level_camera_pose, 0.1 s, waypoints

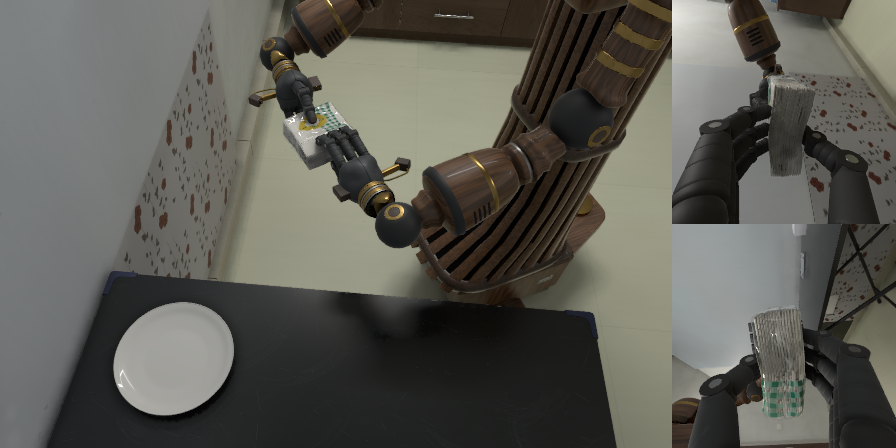R -41 820 820, 35 0 -94, 0 100 0, 32, tips 0 -26 146, 23 23 147, 0 24 147, -23 22 147. L 2 810 752, -46 16 87, 8 99 -14, 27, tips 0 23 144, 23 -21 146, 0 -21 146, -23 -21 147. Camera 1713, 1 82 58, 100 -1 0
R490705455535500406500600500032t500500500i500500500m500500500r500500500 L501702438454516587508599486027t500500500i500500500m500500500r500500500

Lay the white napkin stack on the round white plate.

R489705457534500406500600500017t500507498i500497499m500496499r500495499 L501702437454516587508599486011t500485494i500508497m500509497r500508497
